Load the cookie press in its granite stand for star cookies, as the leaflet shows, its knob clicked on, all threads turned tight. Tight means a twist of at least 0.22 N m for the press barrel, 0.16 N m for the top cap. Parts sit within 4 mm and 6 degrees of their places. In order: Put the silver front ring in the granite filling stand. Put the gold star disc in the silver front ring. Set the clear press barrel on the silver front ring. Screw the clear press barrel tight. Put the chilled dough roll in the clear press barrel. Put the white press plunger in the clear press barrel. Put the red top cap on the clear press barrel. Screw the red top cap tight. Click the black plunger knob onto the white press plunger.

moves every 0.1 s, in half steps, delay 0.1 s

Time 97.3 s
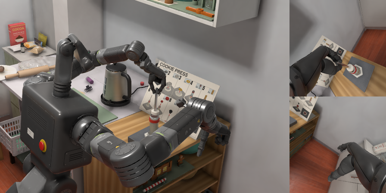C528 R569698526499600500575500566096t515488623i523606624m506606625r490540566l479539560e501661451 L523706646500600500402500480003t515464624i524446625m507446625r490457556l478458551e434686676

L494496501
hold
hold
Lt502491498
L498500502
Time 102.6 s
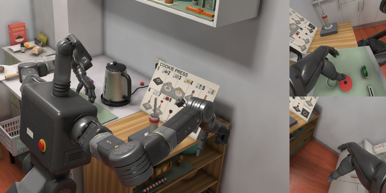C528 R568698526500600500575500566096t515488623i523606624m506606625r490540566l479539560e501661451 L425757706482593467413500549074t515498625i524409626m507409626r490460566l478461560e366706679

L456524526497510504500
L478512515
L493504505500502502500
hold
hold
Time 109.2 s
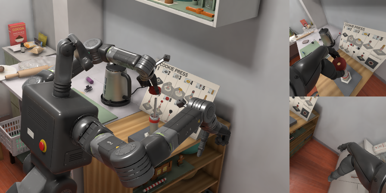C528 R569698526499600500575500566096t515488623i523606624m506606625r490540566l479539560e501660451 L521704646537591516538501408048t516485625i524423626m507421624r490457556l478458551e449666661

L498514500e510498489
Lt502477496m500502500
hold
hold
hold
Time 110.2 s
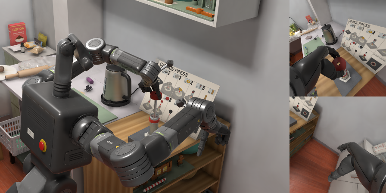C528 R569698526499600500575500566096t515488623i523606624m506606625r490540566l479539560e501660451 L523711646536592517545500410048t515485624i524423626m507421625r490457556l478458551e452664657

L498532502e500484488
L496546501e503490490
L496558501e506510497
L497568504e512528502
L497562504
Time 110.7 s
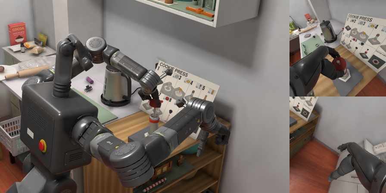C528 R569698526499600500575500566096t515488623i523606624m506606625r490540566l479539560e501660451 L523724646536592517545500410048t515485624i524423626m507420625r490457556l478458551e453664656

L496554501
L496542499
L496526499
L498508500
L498500500
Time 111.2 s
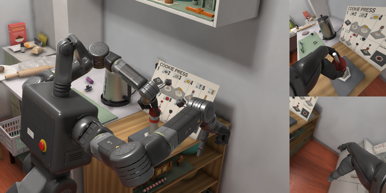C528 R569698526499600500575500566096t515488623i523606624m506606625r490540566l479539560e501660451 L522733646536592517545500410048t515485624i524423626m507420625r490457556l478458551e454669657

hold
hold
L496504501
L496510501
L496516501
L498516500500504500500
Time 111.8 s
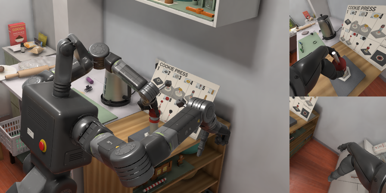C528 R569698526499600500575500566096t515488623i523606624m506606625r490540566l479539560e501660451 L522735646536592517545500411048t515485624i524423626m507420625r490457556l478458551e455671657

L498512502500522500500
L495504503500544500500e468488530
L495504505498578500500e435492560
L497502508498606500500e408508580
L497502508500622500500e385514589
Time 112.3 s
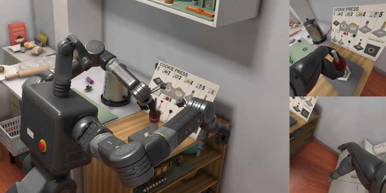C528 R568698526499600500575500566096t515488623i523606624m506606625r490540566l479539560e501660451 L522736646540592503510500400048t516485625i524423626m507421625r490457556l478458551e449669662

L499502508500622500500e385514575
L499502506500616500500e397512556
L499502504500602500500
L502502502498592500500i497518497
L502502502498578500500
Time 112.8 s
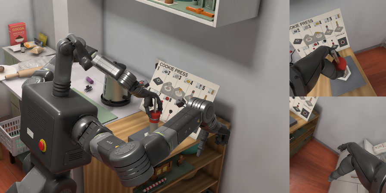C528 R568698526499600500575500566096t515488623i523606624m506606625r490540566l479539560e501660451 L522736646526592470426499433048t516485625i524423626m507421625r490457556l478458551e424672679

L500502502498566500500
L500502502500560500500t503478496i498520496
L502502502500560500500
L502502500500566500500e513584508
L502500500498572500500e526606502
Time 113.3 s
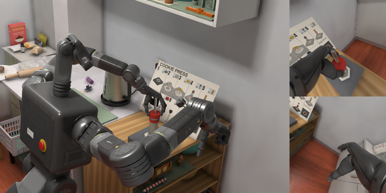C528 R569698526500600500575500566096t515488623i523606624m506606625r490540566l479539560e501660451 L522736646506592462402499482048t516484625i524423626m506420625r490457556l478458551e420676681

L502500500498574500500e542606490
L502500498498586500500e569588469
L503500496498600500500
L501500494498600500500
L499498494498582500500
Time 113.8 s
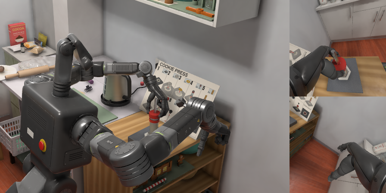C528 R569698526500600500575500566096t515488623i523606624m506606625r490540566l479539560e501660451 L523736647479592466414499550048t516485625i524423626m506420625r490457556l478458551e433698676

L497498494498556500500
L496498497t501478496i498521496
hold
hold
hold
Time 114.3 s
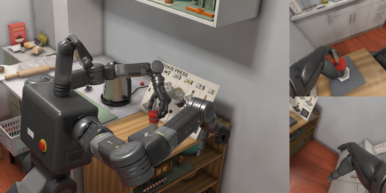C528 R568698526500600500575500566096t515488623i523606624m506606625r490540566l479539560e501660451 L522736646470592473434500575048t516485625i524423626m506420625r490457556l478458551e448698667

Lt501479496i498519496
Lt501490499i499509499m500501500
Lt501500500i500499500m500499500
Lt500501500
Lt500501500i500498500m500498500
Lt500502500i500498500m500498500
L498500500500496500500t500503500i500497500m500496500
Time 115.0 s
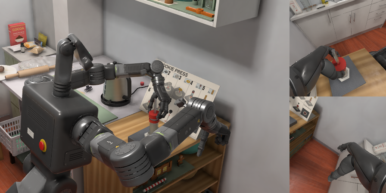C528 R569698526499600500575500566096t515488623i523606624m506606625r490540566l479539560e501660451 L522736646470592473434500575053t516487625i524421626m506419625r490457556l478458551e448698667

L498498502500480500500t500507499i500492499m500493500r500500503l500501501
L495498503502458500500i500494499m500495500r500500504l500502505e444502543
L493498505502426498500t500503500m500499501r500501504l500501504
L491498505502404498500m500501500r500503506l500500504e383482569
L490496503500402498500t500499500m500501500r500503504l501501504e396466554
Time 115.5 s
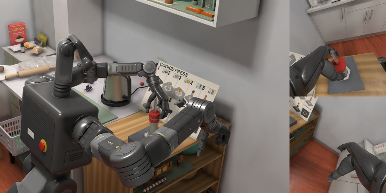C528 R569698526499600500575501566096t515488623i523606624m506606625r490540566l479539560e501661451 L523737646480592466412498548066t515494624i524414625m506413625r490458560l478460555e438698674

L490494501498412498500r500502503l501501504e420454535
L494498499498420498500r500500502e445452521
L494498499498424500500
L494498499498428500500l500500501e481442503
L492498499500430500500r500500501
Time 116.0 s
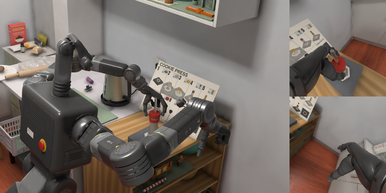C528 R569698526499600500575500566096t515488623i523606624m506606625r490540566l479539560e501660451 L522737646508592461402499479064t515493624i524413625m506414625r490460565l479461559e420688682

L492498499500428500500
L494496497500420500500
L496496497500412498500
L497496495500402498500e571492471
L497496495500392500500
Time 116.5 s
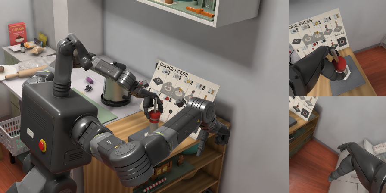C528 R568698526499600500575500566096t515488623i523606624m506606625r490540566l479539560e501660451 L522737646530592474435499424064t515493624i524413625m506414625r490460566l479461560e422682681

L497496494500382500500e616492437
L499498492502380500500
L497498494502394502500e608508422
L497500494500418502500
L496498497500448502500
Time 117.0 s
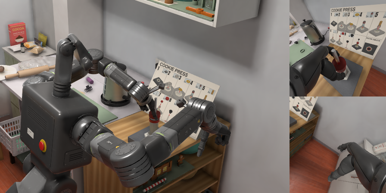C528 R569698526499600500575500566096t515488623i523606624m506606625r490540566l479539560e501660451 L522736646540591508521500402064t515493624i524413625m506414625r490460566l479461560e447682667

L496500499500476502500
hold
hold
hold
Lt500495500i499504500m500503500
Lt500494500i499506500m500505500
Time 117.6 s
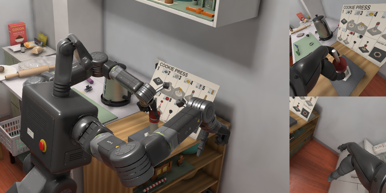C528 R568698526499600500575500566096t515488623i523606624m506606625r490540566l479539560e501660451 L522736646537592514536500407064t515493624i524413625m506414625r490460566l479461560e452683662

Lt500494500i500506500m500505500
Lt499495500i500505500m500505500
Lt499496500i500505500m500505500
Lt500501500i500500501m500505500
Lt500494500i500503500m500502500
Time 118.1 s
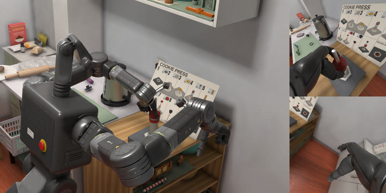C528 R569698526499600500575500566096t515488623i523606624m506606625r490540566l479539560e501660451 L522736646537592514536500407051t515487624i524421625m506421625r490460566l479461560e452683662

Lt501482498i499508499m500506498r500500497l500500498
Lt502471495i499513498m500511497l501500497
Lt502472494i499514498m499513497r500500497
L498498500500504500500t502471493i499516497m499515496r500500497l501499497
L498498502500522500500r500500497
L497498504500546500500r500500497l500500498
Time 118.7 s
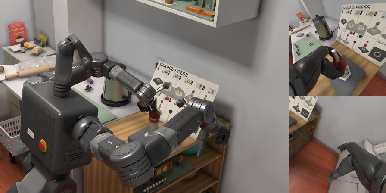C528 R569698526499600500575500566096t515488623i523606624m506606625r490540566l479539560e501660451 L522736646537592514536500407047t516483624i524421625m506421625r490460562l479461556e452683662

L497498508500576500500m500515496r500500497l500500498e432482555
L497500508500600498500e406484568
L499500508498614500500r500499498l500499498e387490571
L499500508498614500500e389504561
L501500506500610500500e403508547
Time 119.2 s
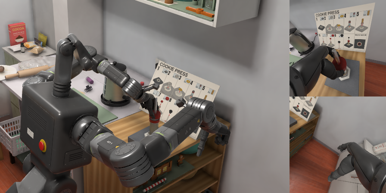C528 R568698526500600500575500566096t515488623i523606624m506606625r490540566l479539560e501660451 L522736646536592485463499407047t516484624i524422625m506421625r491460558l479460553e430680678

L501502504500602500500r499499499l500499498e429496529
L504500503498590500500
L502500502498578500500
L502502502498568498500r500499499
L502502502498566498500
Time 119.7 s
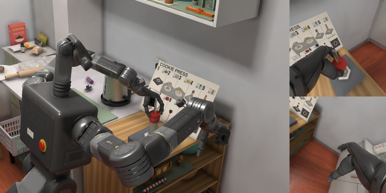C528 R569698526499600500575500566096t515488623i523606624m506606625r490540566l479539560e501661451 L522736646517592465411499454047t515484624i524422625m506421625r490459557l478459551e419680682

L504500503498566500500
L504500501498568500500e529574494
L504500499498570500500e542590486
L502500498498584500500e569592469
L503500496500600500500
